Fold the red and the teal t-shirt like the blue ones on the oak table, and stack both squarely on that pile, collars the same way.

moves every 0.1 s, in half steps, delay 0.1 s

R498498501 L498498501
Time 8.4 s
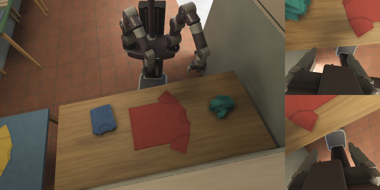C564 R495759420499600499400500509094e467662470 L581752412500600500400500510094e556659467

B504499504
B514495513
R497500500 B527491524
B540487535
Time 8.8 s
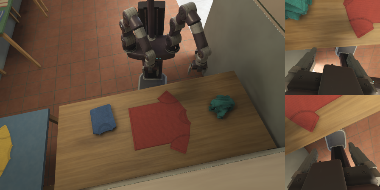C564 R496759417499600499400499507094e467662467 L582751412500600500400500507094e555659465

B549484543
B555483548
B555483549
B553484548
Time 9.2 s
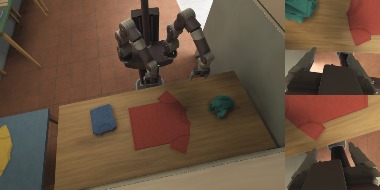C564 R499759394500600499400500493094e465662443 L585752400500600501400500493094e553659452

B546486542
B537489533
B525492523
B511496511
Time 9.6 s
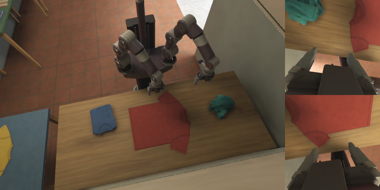C564 R506759376500600500402500481094e466662419 L590752392500600501402500482094e551659440

hold
hold
hold
hold
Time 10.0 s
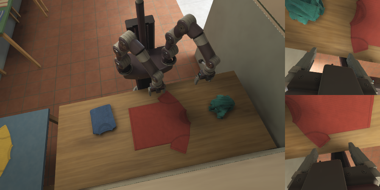C564 R506759377500600499402499480094e466662416 L591752394500600500402500480094e551659438

hold
L497498500
hold
hold
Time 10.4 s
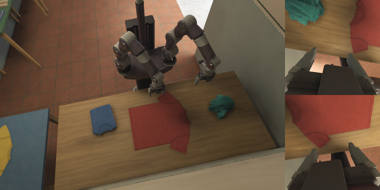C564 R507759376500600499402499480094e466662416 L591752392500600501402500481094e552659438

hold
R460496498500506500500
R422492496500510500500
R408490497500512500500
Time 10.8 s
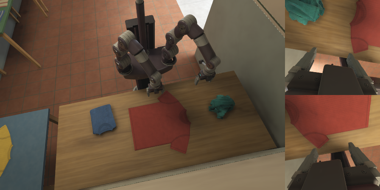C564 R501759375500600499401499483094e464661416 L591752393500600501402500481094e552659438

R409492498500512500500
R411492497500512500500
R411492497500512503500
R411492497500512503500
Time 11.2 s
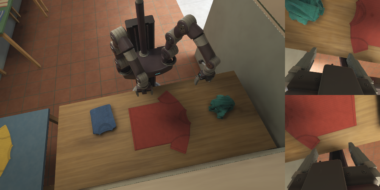C564 R481757375501600500400501492094e453658421 L591752393500600501402500481094e552659438

R409492496500512500500
R409492496500512500500
R411490497500512503500
R411490497500512503500e483488511 Le500502500
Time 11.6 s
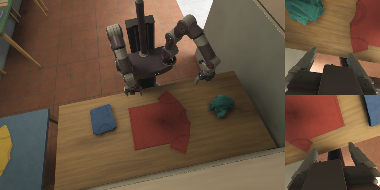C564 R462755374501600500400501502094e446656427 L591752393500600501402500481094e552659438

R409492496500512503500
R409494496500512503500
R411492497500512503500
R411492497500512503500
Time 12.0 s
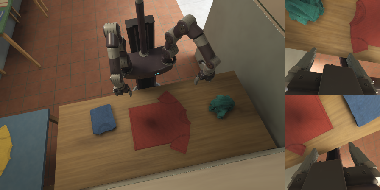C564 R442754374501600500401501511094e443655429 L591752393500600501402500481094e552659438

R409492496500512503500
R409492496500512503500
R411492494500512503500
R411492494500512503500
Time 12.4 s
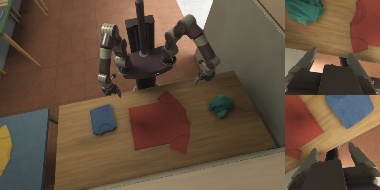C564 R423752373501600500402501520094e440655427 L591752393500600501402500481094e552659438

R409492496501512502500
R409492496501512502500
R416492498500510503500
R448496498500506503500
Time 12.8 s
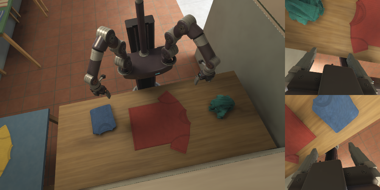C564 R406751372501600500404501528094e434656422 L591752393500600501402500481094e552659438

hold
R498498501
hold
hold
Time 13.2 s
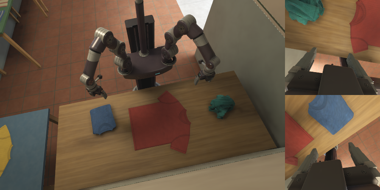C564 R399750372500600500405500530094e431657421 L591752393500600501402500481094e551659438

hold
hold
R500498503
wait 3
R512510498500486500500 L492510496500510500500
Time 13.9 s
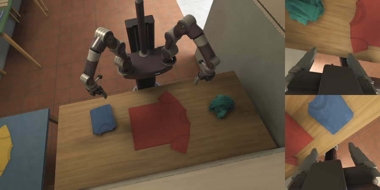C564 R399750372500600500405500530094e432656421 L591752393500600501402500481094e551659438

R525522493500472500496 L485522491500522500496
R531528491500468500500 L481526489500526500500
R531528491500466500495 L481528489500526500500
R529526492497466500500 L481526489500526500500
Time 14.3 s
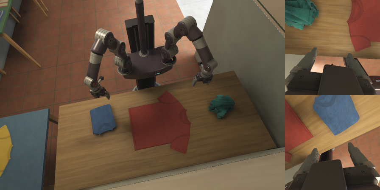C564 R404755370500600501401500510088e432657419 L587757391500600501400500496090e552660436

R529526492499466498500 L483526491498524501496
R529526492500468500500 L483526491498524501500
R531526491500468500496 L481524489500526500497
R531526491499466498500 L481524489500526500500
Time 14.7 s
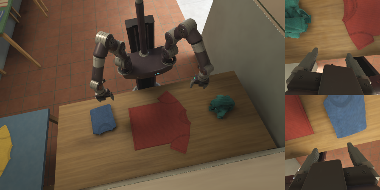C564 R411761368500600501401500485084e432658415 L583763388500600501401500516083e552661433

R529526492499466498497 L483526491497524500500
R528526493499468498500 L483526491497524500500
R529526492497468500500 L481526489500526500496
R529526492498468501500 L483526491500526500500
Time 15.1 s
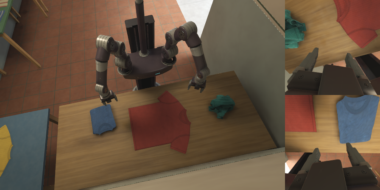C564 R418768365500600500409500460081e433660411 L579769386500600500406500535079e552663430

R529524492500468500496 L483524491500524500500
R529524492499466498500 L483524491500524500500
R529526492499466498500 L481524489498526501496
R531526493500468500500 L481526489498526501500
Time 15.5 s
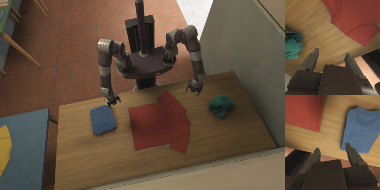C564 R424774363500600500422500437077e435662406 L575775383500600501415500553075e553665425

R529526492500468500496 L481526489500524500500
R529526492499466498500 L483524491500524500500
R529526492499466498500 L483524491498524501496
R529524492499468498500 L481526492497526500500
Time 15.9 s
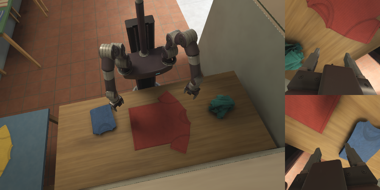C564 R431780360500600501441500419073e437666400 L571781381500600501427499568071e553668421

R529526492499468498496e513512469 L481526489499526498500e497506493
R529526492497468500500e508506481 L481524489500524500500e500512474
R529526492500466500500 L481524489500524500495
R529526492500466500500 L483526491498526501500
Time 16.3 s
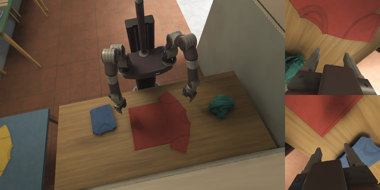C564 R437786358500600500460500408069e440669394 L568786378500600500439500580071e552671416

R529526492499468498495 L483526491498526501500
R529526492499468498500 L483526491500524500500
R529526492500468500500 L481524489500524500496
R529526492500466500500 L481524489498526501500
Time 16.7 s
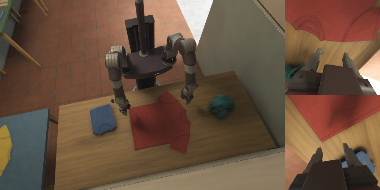C564 R444792356500600500485500401064e443674389 L564792376500600501456500590066e552675411

R529524492499466498496 L481524489498526501500
R529524492499468498500 L483526491500524500500
R527528492499470498500 L483528491499522498500
R516538495499482498500 L488538494497514500500
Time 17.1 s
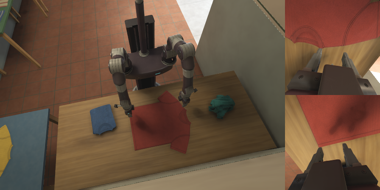C564 R451799353500600501514501401060e448678384 L559799373500600501477499597062e550679406

R506548501 L494548499498504501497
R500554503 L500552500500500500497
R498550501498500501500 L501550502
R498530501 L500530503
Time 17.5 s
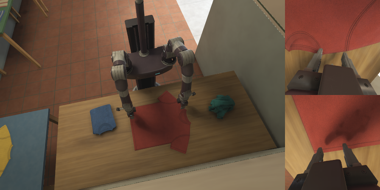C564 R452810352500600501519500402060e450687378 L558810373500600501481499598059e551687400

L500508503
hold
hold
hold
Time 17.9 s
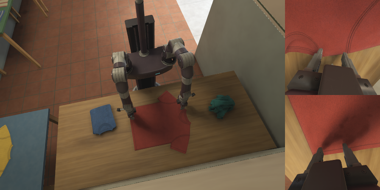C564 R452813352500600500519500402060e450690376 L558813373500600500481500598059e551690398

hold
R498502501 L498502501
R498508501 L498508501
R497510500 L498510501
